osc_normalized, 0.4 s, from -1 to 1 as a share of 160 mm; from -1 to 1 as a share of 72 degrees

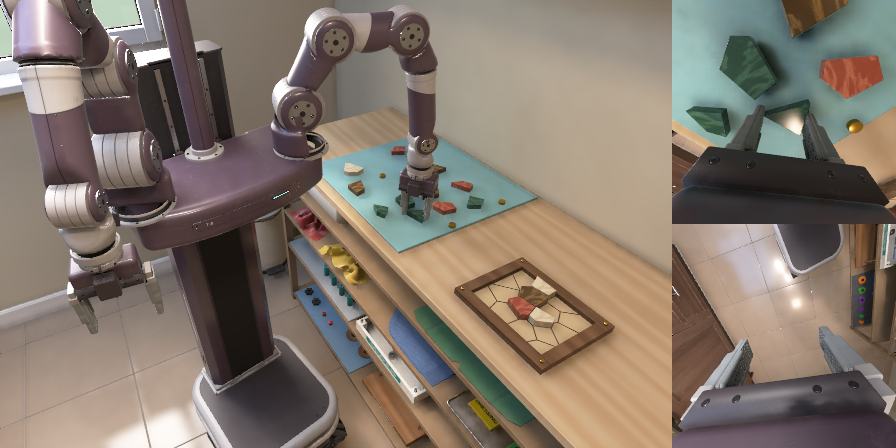R 247 -301 1067, 0 0 -100, 26 96 0, 94. L 187 471 888, 0 0 -100, 90 43 0, 54. Base. Camera 886 -336 1645, -64 48 -60, 62 79 -2

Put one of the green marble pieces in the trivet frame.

[0.000, 0.000, 0.000, 0.000, 0.000, 0.000, -1.00, -0.004, -0.001, 0.073, 0.000, 0.000, 0.000, -0.09, 0.000, 0.000, 0.000]
